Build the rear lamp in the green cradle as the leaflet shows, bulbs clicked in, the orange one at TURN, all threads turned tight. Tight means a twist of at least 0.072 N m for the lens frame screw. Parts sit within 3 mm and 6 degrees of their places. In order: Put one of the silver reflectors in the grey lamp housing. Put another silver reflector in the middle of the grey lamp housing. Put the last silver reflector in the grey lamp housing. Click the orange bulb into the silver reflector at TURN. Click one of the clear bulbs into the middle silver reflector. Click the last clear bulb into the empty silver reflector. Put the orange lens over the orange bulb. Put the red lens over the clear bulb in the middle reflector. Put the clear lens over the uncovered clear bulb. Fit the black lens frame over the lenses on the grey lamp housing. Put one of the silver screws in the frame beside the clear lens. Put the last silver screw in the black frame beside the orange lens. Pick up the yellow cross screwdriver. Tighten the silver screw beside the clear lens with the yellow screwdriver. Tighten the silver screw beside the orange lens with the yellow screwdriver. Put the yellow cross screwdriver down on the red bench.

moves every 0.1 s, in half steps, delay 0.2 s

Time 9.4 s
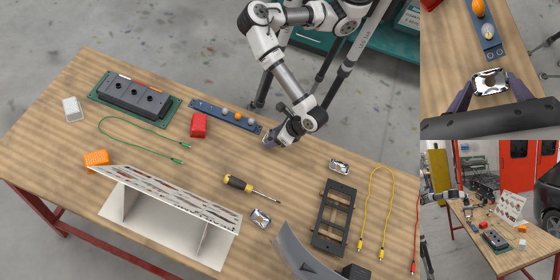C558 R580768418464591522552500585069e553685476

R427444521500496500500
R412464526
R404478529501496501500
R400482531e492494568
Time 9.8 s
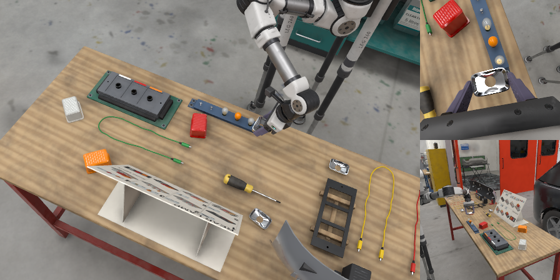C558 R566754423464591521550500587069e552676488

R398484532500496500500
R397486531500496500500
R398484530
R400484531500496500500
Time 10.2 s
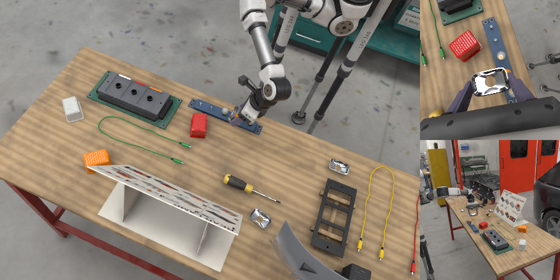C558 R544750429463591520548499588069e551674502

R398484530
R397486531499496501500
R398490530499496501500
R400494531501496501500
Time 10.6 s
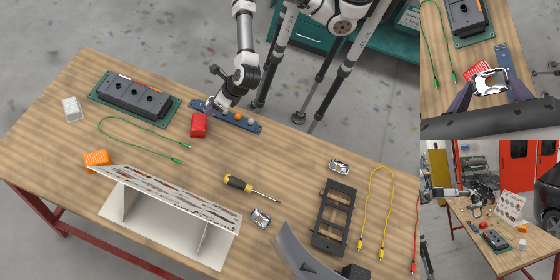C558 R522747436463591519545499589069e551674512

R400500531501496501500
R400504531500496500500
R398508530499496501500
R398512530499496501500
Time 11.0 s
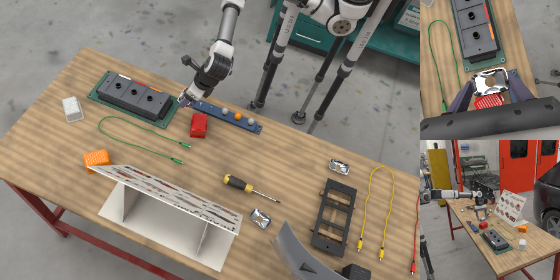C558 R500746443462591519543499590069e551676516

R401518529
R408524528500496500500
R421528523
R450532514500498503500
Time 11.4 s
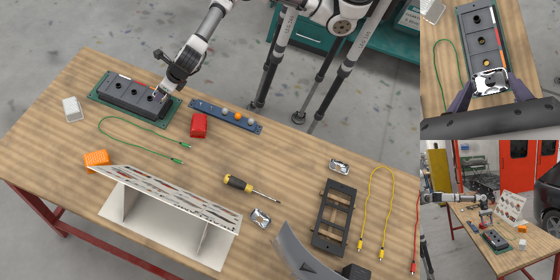C558 R478749450462591517540499591069e549682515

R478532504
R494520500
hold
hold
